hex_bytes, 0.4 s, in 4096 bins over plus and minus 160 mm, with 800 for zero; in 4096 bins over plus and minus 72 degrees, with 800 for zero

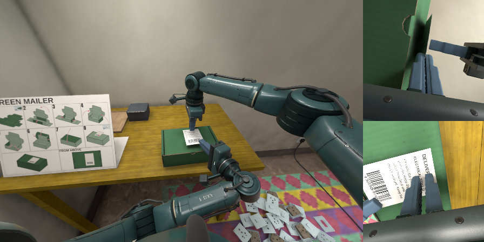R 47 344 434, -2 100 2, -14 -2 99, 7. L 84 358 347, -43 13 89, -1 -99 14, 0. Base. Camera 1233, 0 58 81, 100 0 0

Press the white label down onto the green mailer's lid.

7FC7F691C800800800EBB7FF8017F58008077FFFFD800800800
